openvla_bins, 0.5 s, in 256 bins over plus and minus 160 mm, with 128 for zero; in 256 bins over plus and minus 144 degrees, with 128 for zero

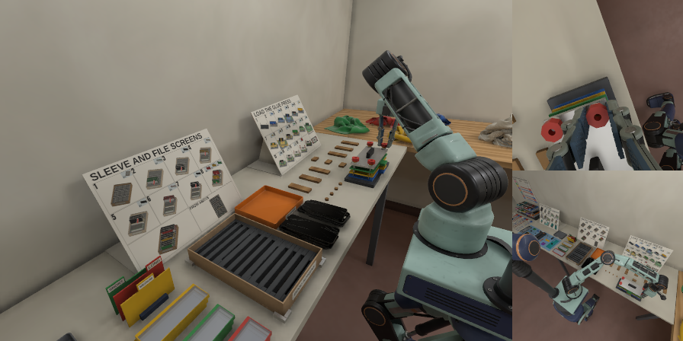R 558 -125 1168, 5 90 44, 74 26 -62, 25. Base. Camera 1360, -5 -90 -44

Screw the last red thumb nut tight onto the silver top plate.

129 128 128 130 176 152 36 128 128 128
